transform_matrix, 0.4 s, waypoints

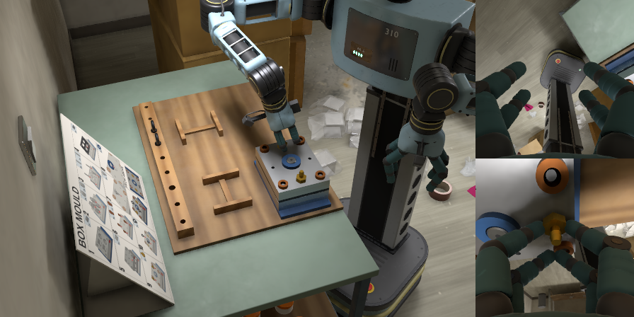R 375 -75 110, -25 14 -96, -62 -78 5, 18, tips 18 -17 130, 19 18 131, -19 7 127, -19 -7 127. L 420 278 247, -1 0 -100, 39 -92 0, 61, tips 19 39 131, 19 -39 131, -19 -38 131, -19 38 131. Base. Camera 1219 568 1037, -52 -51 -68, -68 73 -4
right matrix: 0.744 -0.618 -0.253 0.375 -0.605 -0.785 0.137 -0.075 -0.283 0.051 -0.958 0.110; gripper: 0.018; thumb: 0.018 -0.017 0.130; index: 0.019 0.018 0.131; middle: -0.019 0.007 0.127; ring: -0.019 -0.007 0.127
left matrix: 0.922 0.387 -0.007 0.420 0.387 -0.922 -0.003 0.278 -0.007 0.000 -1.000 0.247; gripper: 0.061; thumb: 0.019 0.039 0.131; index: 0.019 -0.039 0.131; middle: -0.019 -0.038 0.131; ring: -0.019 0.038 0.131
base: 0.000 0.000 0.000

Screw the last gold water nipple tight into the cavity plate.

right matrix: -0.233 -0.972 0.016 0.392 -0.928 0.228 0.295 -0.070 -0.291 0.054 -0.955 0.110; gripper: 0.004; thumb: 0.019 -0.010 0.128; index: 0.019 0.002 0.126; middle: -0.019 0.004 0.126; ring: -0.019 -0.004 0.126
left matrix: 0.922 0.387 -0.007 0.420 0.387 -0.922 -0.002 0.279 -0.007 -0.001 -1.000 0.247
base: -0.001 0.000 0.000
